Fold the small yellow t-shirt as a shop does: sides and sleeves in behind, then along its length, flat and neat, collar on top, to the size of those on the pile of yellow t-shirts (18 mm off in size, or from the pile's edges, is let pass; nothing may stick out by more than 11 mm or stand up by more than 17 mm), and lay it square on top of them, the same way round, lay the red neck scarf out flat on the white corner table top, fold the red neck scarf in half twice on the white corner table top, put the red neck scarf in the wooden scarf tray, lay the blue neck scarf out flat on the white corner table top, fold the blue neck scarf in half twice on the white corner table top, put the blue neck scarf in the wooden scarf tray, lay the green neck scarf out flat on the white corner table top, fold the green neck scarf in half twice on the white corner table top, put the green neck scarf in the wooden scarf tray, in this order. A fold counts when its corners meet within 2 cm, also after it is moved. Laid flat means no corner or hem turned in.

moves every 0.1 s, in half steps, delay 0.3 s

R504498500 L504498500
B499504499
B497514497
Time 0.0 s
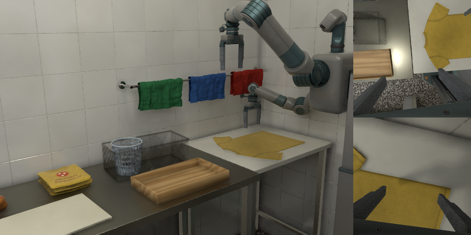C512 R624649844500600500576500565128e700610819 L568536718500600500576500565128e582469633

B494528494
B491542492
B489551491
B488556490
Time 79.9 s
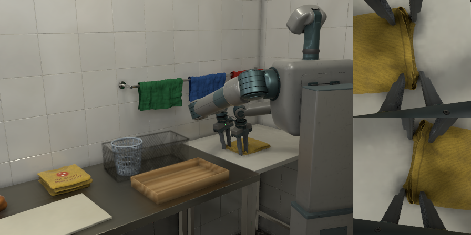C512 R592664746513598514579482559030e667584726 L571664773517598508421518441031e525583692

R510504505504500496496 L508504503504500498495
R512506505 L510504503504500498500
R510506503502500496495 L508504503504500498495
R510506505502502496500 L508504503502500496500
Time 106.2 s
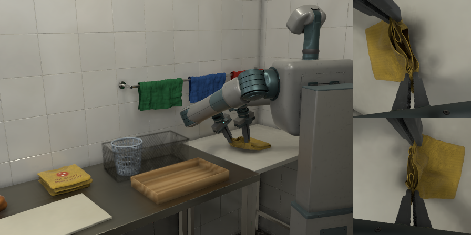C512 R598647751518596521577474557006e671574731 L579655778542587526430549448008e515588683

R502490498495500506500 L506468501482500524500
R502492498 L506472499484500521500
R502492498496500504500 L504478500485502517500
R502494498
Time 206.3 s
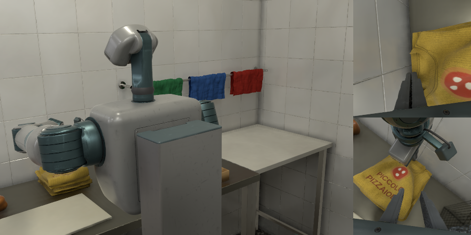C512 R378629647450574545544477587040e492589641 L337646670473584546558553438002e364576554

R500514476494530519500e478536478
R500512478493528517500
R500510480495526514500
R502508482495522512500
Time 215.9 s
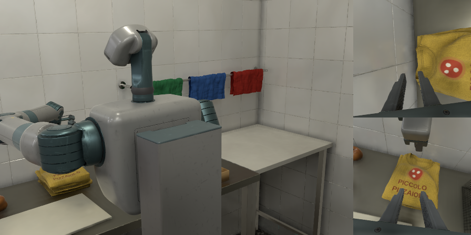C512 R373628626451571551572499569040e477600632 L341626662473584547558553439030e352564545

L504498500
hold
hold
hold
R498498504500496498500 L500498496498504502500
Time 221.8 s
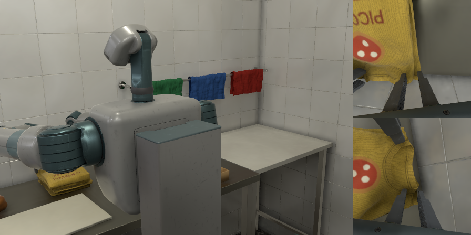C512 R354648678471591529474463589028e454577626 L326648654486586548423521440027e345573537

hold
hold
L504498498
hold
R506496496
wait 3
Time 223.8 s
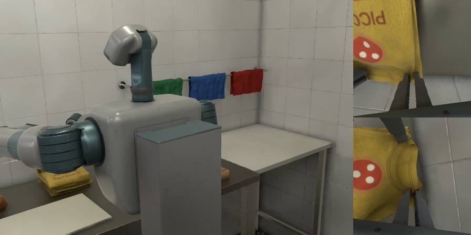C512 R355650676471591529474463589012e455579626 L327649655486586548423521440012e346574538

L508496501
R503500494
hold
hold
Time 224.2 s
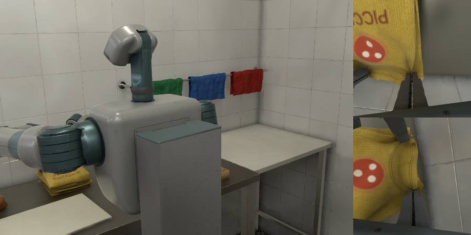C512 R355650675471591529474463589002e455579627 L328649656486586548423521440004e347574539

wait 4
R504492498 L504494498
R504488498 L502492496
R502484498 L502488496
R502482500 L502486496
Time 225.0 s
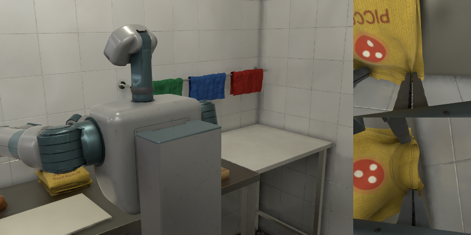C512 R355651675471591529474463589002e456580627 L328648656486586548423521440004e347574539

R500480500 L502484498
R502482500 L500484498
R500486502
R500490502 L498490496
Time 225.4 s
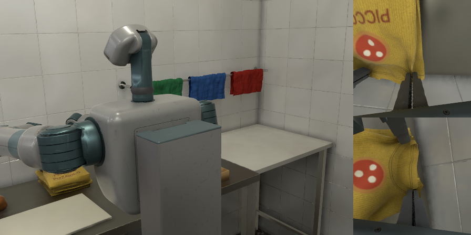C512 R355649675471591529474463589002e456579627 L329647656486586548423521440004e347573539

R499494506 L498494496
R497496506 L494496497e509498509
R497498510 L494496497
R497498510 L492496497
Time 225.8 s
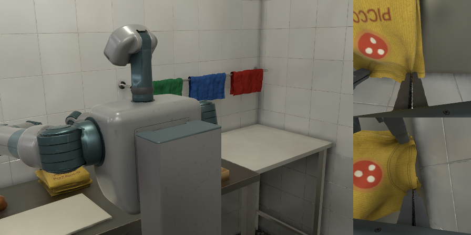C512 R355647676471591529474463589002e455578627 L328646656486586548423521440004e346572539

R497496510 L494498497
R497496508 L494498497
hold
hold
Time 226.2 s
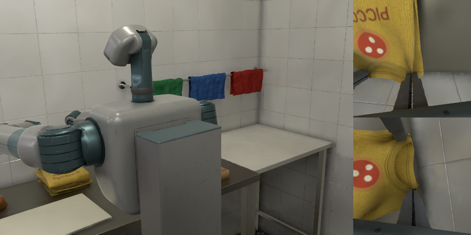C512 R354647677471591529474464589002e452577625 L327645656486586548423521440004e346571539

L502498496
hold
hold
hold
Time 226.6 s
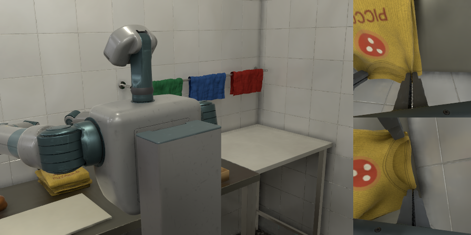C512 R353647679471591529474464589002e450577623 L326645656486586548423521440004e346571539

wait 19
R504498498
R504500498 L502500498
R504502498 L502504496
R504502498 L502506496
R504502498 L502506496
R504502498500500500511 L502504496500500502510
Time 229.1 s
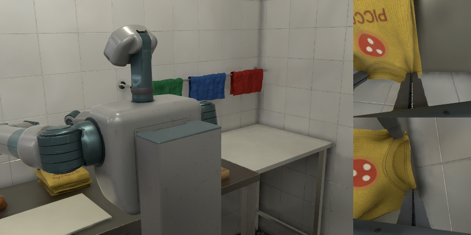C512 R353647679471591529474463589002e450577623 L326645656486586548423521440004e346572539

R504500500 L500502496
R504496502500500500508 L498500494500500500506
R502494502 L495500492500500500500
R502494502 L495500490
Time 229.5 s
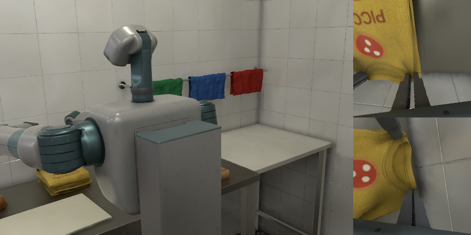C512 R353648679471591529474463589002e449577622 L325647656486586548423521440009e346572539

hold
hold
hold
hold
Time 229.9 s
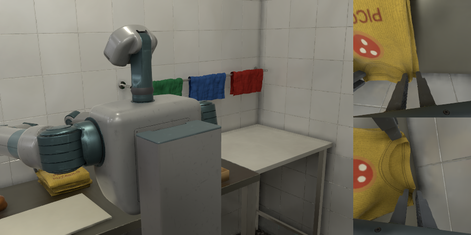C512 R352648681471591529474464589018e447577621 L324647655486586548423521440020e346573539

R506496496
hold
R505494494
R507494493
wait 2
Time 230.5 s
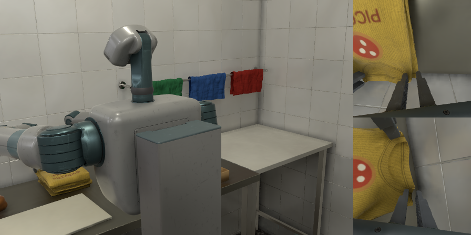C512 R352648681471591529474464589018e447577620 L324648655486586548422521440020e346573538

hold
hold
R505482494 L502488496
R507468493 L502480496
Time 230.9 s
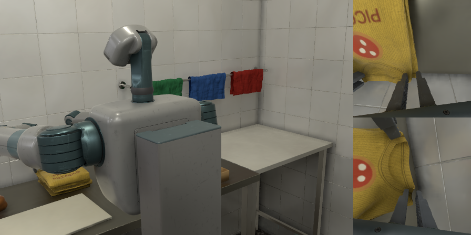C512 R353648681471591529474464589018e448577621 L324648655486586548422521440020e346573538

R507464493502498502500e507482511 L502472496
R507470493506492499497 L502472496
R503480494508486499497 L504474500504500498500
R498488494512480499500 L506480505508498497500
R494494495514478499500 L509484513512498495500
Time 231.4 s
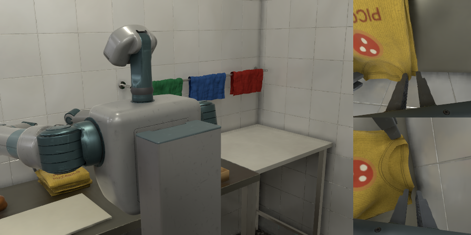C512 R353644680471591529473463589018e449575623 L324646654486586548422521440020e345572538

R492496495516476499500 L512486519512498495500
R492496495516474501500 L510488521513498493500
R490494497516474501497 L510492521511498493500
R492496497514474499500 L507502515
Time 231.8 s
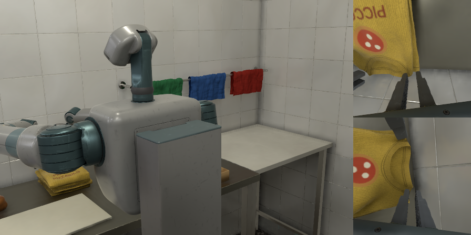C512 R352642680469590531465458584015e452574625 L324642655487585551423524440020e344571537

R490498501514476499500 L505512512506500498500
R492508503510482499500 L503522508
R494520504 L500530504
R495532506504494500500 L500530502
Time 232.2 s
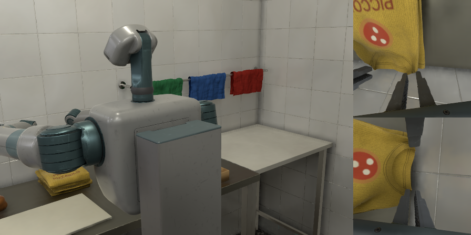C512 R350642680464587534454452574012e455575627 L325641659489582556425530441020e345572537

R497538506 L500528500
R498530504 L500518498
R502514500 L502506498
R504490500 L504492498
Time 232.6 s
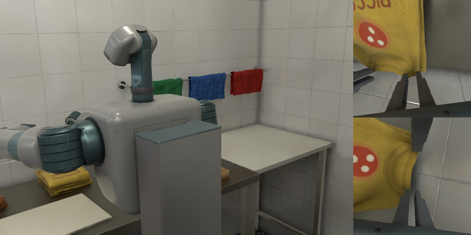C512 R348645681462586535448449568012e454577626 L325646660490582557425531442020e347576538

R504472496 L504476498
R504458498 L504464498
R506450496 L504456496
R511448491 L503450492e494470502
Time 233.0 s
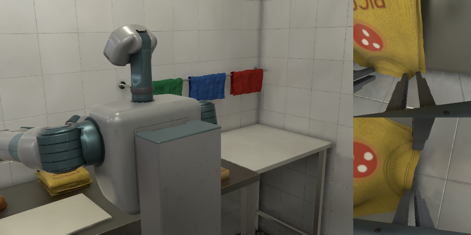C512 R348649682462585535447449567012e452579624 L325648661490582557425531442020e347577539

R519446486e522472522 L503448486e490468495
R528446478 L504448478
R540448473 L507448469
R547456464 L509454461
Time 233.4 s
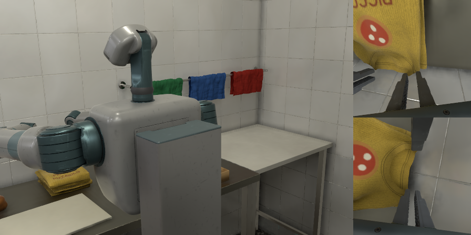C512 R348643682462585536447448567012e453576626 L325644661490581557425531442020e346574538

R553462461 L506458457
R551472462498500500500 L507466459
R545480468 L507472463
R532486477 L504482474
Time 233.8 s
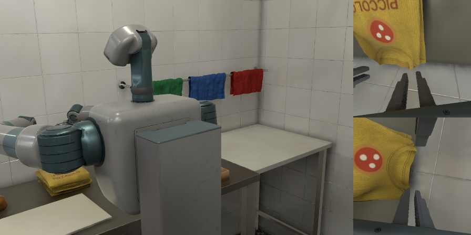C512 R353634678462585536447448567012e462571633 L325635657489581557425531442020e341568533

hold
R507496493
hold
hold
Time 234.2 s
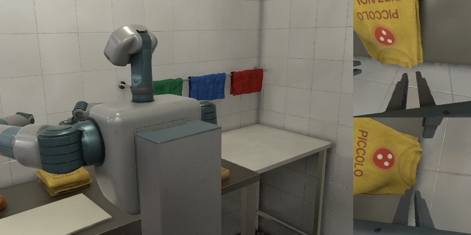C512 R360630673462585536448448568012e471570638 L326630651489581557425531442020e336565527

L504496498
hold
R500498500 L504494498
hold
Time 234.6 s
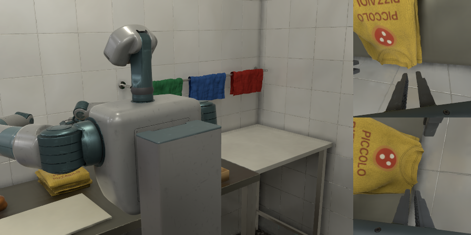C512 R361630672462585535447449568012e472570638 L326630651490581557425531442020e336565527

hold
hold
hold
R507498489498500498500 L504496496502500500500
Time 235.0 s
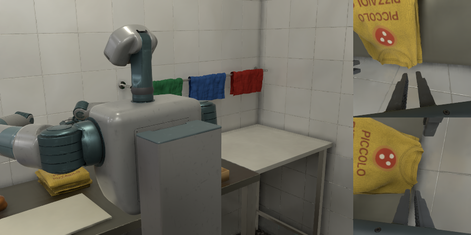C512 R360630672462585535447449568012e471570638 L326630650490581557425531442020e336565527

R512500481496500494503 L505494494504498500500
R520500472491502491500 L505494490506498499500
R523500466489502487503 L507494487506496498503
R527500462489502485500e483488493 L505494486508496497500
R529502457487502483503e481488492 L507492485510496497500
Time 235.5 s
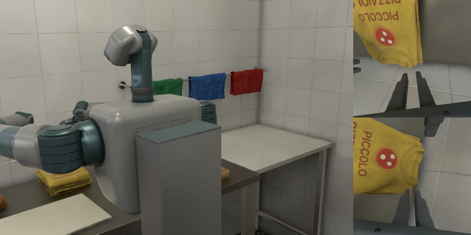C512 R361630671463586534447450568015e471569638 L326629650490581558425532442020e335565526

R530504455484502481500e479490490 L507492485510496497500
R532506453482502481503e477496490 L507492483512494497500
R530508455482502479500e475498486 L508492481512494497500
R531508457482502479503e475496486 L510492481512494497504
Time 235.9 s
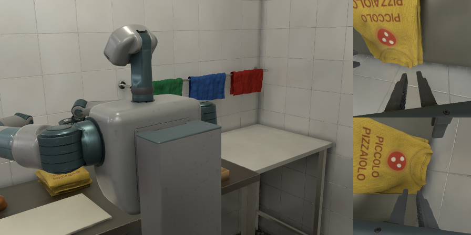C512 R365631666470591529444458572021e470568638 L327629649489579561427535442023e333565522

R529508461482502479500 L508490479514494497500
R527510466482502479500 L510490479514494495505
R524514472485500483500 L508490479514494495500
R518522476489500487500 L510490479514494495500
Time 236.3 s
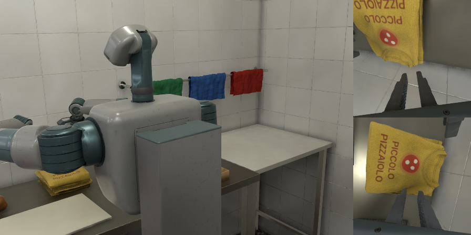C512 R369632660479595522442470575027e468567637 L328628646489576565429539442023e330566517

R517534483 L510490479516494495500
R513546485 L512488479516494495503e487514465
R511554487 L510488477516492495500
R509558489 L512488477516492497500
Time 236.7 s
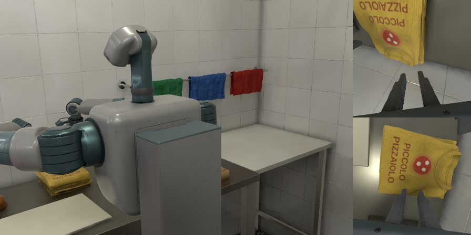C512 R372634655489599513440483578027e465567635 L329627643488571570432545442030e327568511

R507552493 L510490477516492495500
R506546496 L512488477516494495504
R504530498 L510488477516494495500
R504512498 L510490477516494497500
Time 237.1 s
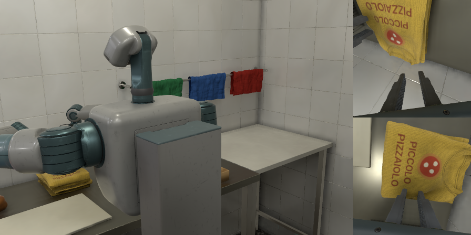C512 R374643652492599511439486578027e465571634 L330625639487564575436553444033e325571505

R504492498 L510488477516492497500
R504474498 L510490477514492497503
R504458498 L510488477514494495500
R504448498 L508490479514494495500
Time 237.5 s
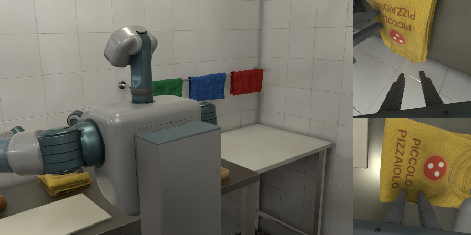C512 R374649652492599511439486578027e465575634 L331624636486558580440559446037e324576499

R504442498504500504500e502470506 L508488479514494495500
R504440498508500505500e511464509 L510490479514494497503
R506440498513500511500 L508490481514494497500
R506442496517500515500 L510490481514494497500
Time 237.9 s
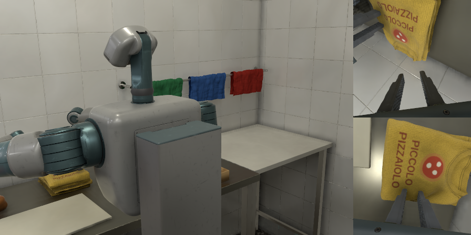C512 R375644652491599511439486578027e466573635 L332622632484552584443565449040e323581493

R506444496519500516500 L509490483512494497500
R505448494521500516500 L507490483510496497500
R507454493519500514500 L505490486510496497500
R507460493517500515500 L505492486510496497503
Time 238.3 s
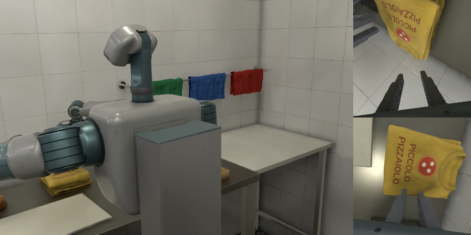C512 R375636651488598516440480577027e470567637 L333621630482547587446569452043e323586488

R507468493515500513500 L507492487508496497500
R507474493513500511500 L507494489506496499500
L505494494504498500500
hold
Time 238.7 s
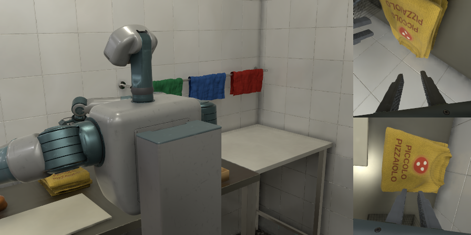C512 R375627650478593528443464574027e475564640 L334620627480541589449573455046e324590485

hold
hold
hold
hold
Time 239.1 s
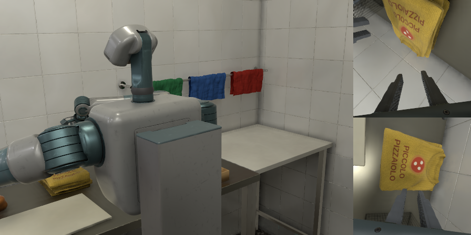C512 R376624650474591533445458572027e478563641 L334619626479539590450575456046e324592483

hold
hold
L502500500
hold
hold
R504498500 L504500500
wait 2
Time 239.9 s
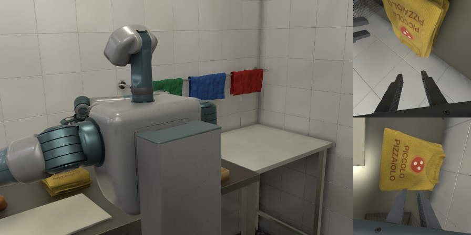C512 R376624650474591533445458572027e478563641 L334620626479539590450575456046e324592483

R502498500
R502494500 L502492500
R502482500e494482499 L502480500e500484504
R502462500e496464498 L502462500e500466504
R502442500e496448498 L504442498e500450504
R504432498e496444498 L504432498e500440504
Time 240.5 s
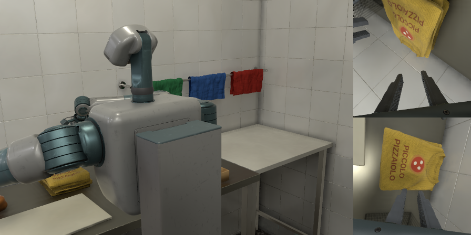C512 R376624650474591533445458572027e478563641 L334620626479539590450575456046e324592484

R504434498e496442498 L504432498e500438504
R504434498e496442498 L502434500e501438506
R504442500e496444498 L502442500e500442504
R502456500e496452498 L502456500e502452504
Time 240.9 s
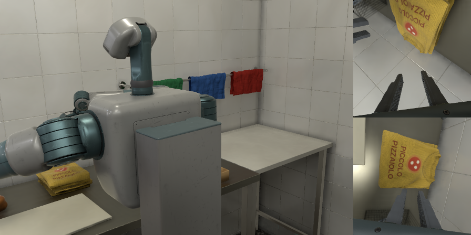C512 R376617650474591533445458572027e478556641 L334612626479539590450575456046e324585484

Le504472504
hold
R504496498
hold
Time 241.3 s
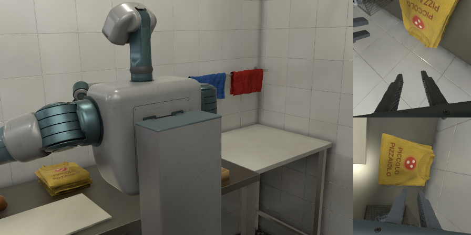C512 R376607650474591533445458572027e478546642 L334603626479539590450575456046e324576484

hold
hold
R506490498504500504500 L510494499504498500500
R508484497509500507503 L516492499508496499500
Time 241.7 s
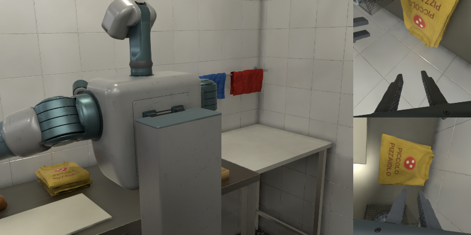C512 R376606650474591533445458572027e478544641 L334602626479539590450575456046e324574483

R512478499513502509500 L524492500510496497500
R514472499517502513500 L526488500514494497500
R518468498519502514500 L530488501516494495500
R520466498521502516500 L532488501518492495500
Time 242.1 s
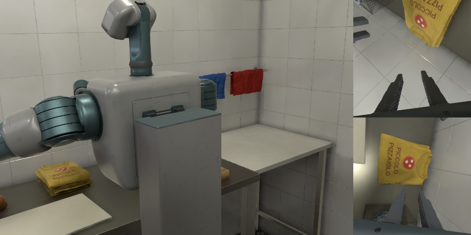C512 R377605650472589536445455571030e479544642 L335601626478537590451576457046e325576483

R522464500523502516500 L534486501518490495500
R524464502524502518503 L538484501520490494500
R528464504526502520500 L542484500522490494500
R531464505528502520500 L542484500524490494500
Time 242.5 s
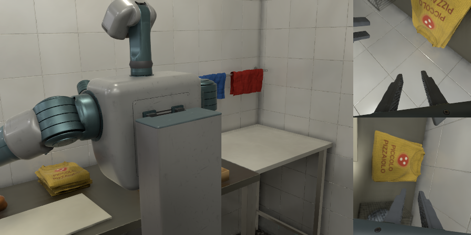C512 R379600650466582545450443566030e483543643 L340600626476531592455581462046e328582483

R533466507530502522500 L546482500524490494500
R533466509530502522503 L544482498524488494500
R535472511532502523500 L548482498525488492500
R535474513532502523500 L546482498525488492500
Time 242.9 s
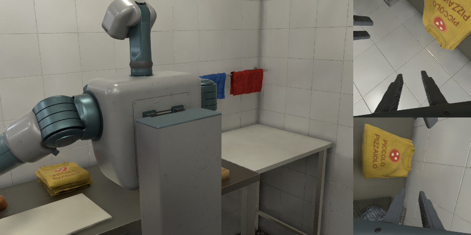C512 R382596650459572556457431558033e489543645 L345598626473522594459585468046e333592485

R535480515534502525500 L548482498527488492500e560572521
R538482517534500525500 L548480498528486494500
R540486519534498525500 L550482498528486494500
R542486521532498525504e553534506 L548482498527486492500
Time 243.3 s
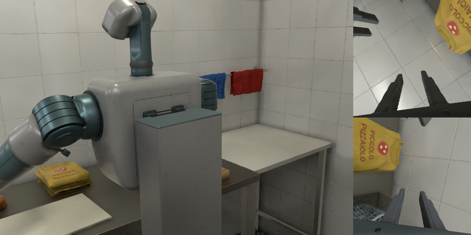C512 R388591652452556567467417545036e495546647 L352596627467511594465591477046e341604487

R544488522532498525500e552534504 L548482496527488492500
R546486522532498525500e552534502 L546482496525488492500
R548488524534498523500e556534501 L546482496526488494500
R550488526532498523500 L546482496526488494500
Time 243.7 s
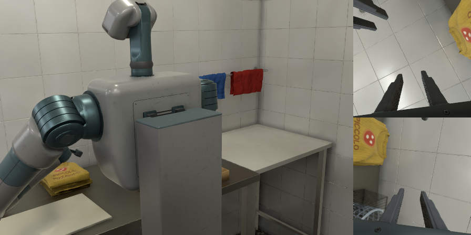C512 R394589656445533576481406527040e502551648 L361593627460497592471595490046e351615490

R551490528532498523500 L546484494526488494500
R551492528530498524503 L544484494523488492500
R548492526530498522500 L542484495523488492500
R548492526528498520500 L538486495521490492500
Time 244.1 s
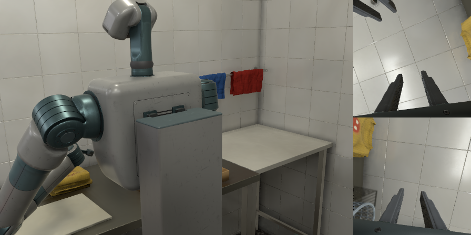C512 R401587660441514580492401511040e511557648 L367591626455488588474597500046e363624493

R546494524526498518500e546522494 L536486495522490494500
R544494524526498518500e538516495 L534488495520492494500
R540496523523498516500 L530488496518492497500
R536496521521498516500 L528490494516492497500
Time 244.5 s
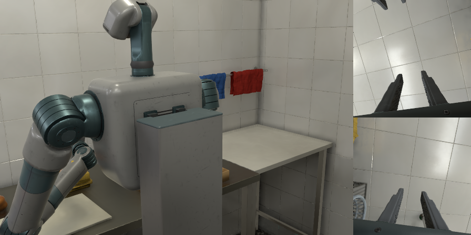C512 R410586666440491579506400493043e521562647 L375588626448478583479597512046e376631497

R532498519517500513500 L524490494514494497500
R527498516515500511500 L520492494512494497500
R519498508 L514494495
hold
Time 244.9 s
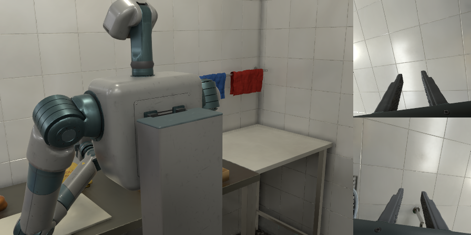C512 R416586670440476577515403481043e527565646 L380587626444472578480596521046e384634500

R504498500502500502500 L502496496
hold
hold
hold
